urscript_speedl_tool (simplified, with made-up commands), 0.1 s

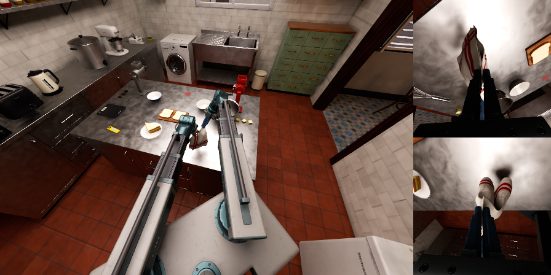R -22 671 635, -42 90 -10, 76 29 -58, 2. L -81 669 563, 4 90 44, -74 -27 61, 4. Camera 891, 0 78 63, 100 0 0

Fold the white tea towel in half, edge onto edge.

right: speedl(in_tool([0.000, 0.000, 0.000, 0.00, 0.00, 0.00]), a=5)
right: rq_move(241)
left: speedl(in_tool([0.000, 0.000, 0.000, 0.00, 0.00, 0.00]), a=5)
left: rq_move(242)
